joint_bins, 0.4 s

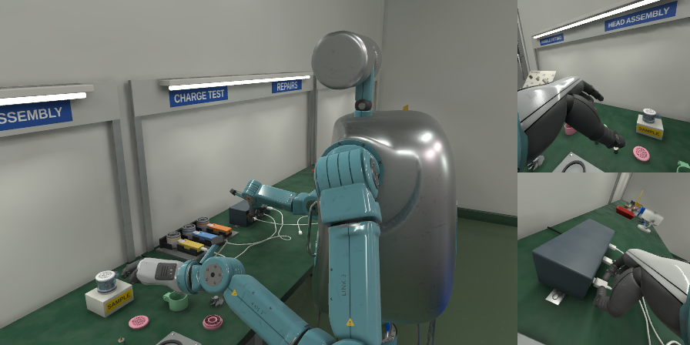R joints 31 13 11 66 -33 -78 100, 519 -516 27, 32 -12 -94, -27 -96 3, 4, tips 17 33 106, 18 60 108, 7 45 63. L joints -12 31 1 132 3 -40 74, 468 277 207, 65 -44 -62, -74 -55 -39, 57, tips 15 3 125, 15 -96 125, 7 -44 74. Torso joints 362. Base. Camera -34 907 656, 34 -90 -26, -94 -34 -2

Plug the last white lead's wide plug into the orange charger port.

134 128 129 122 130 128 127 0 128 128 128 128 128 128 128 128 128 127 128 128 129 128 128 128 152 128 128 128 128 128 128 128 128 128 128 128 128 128
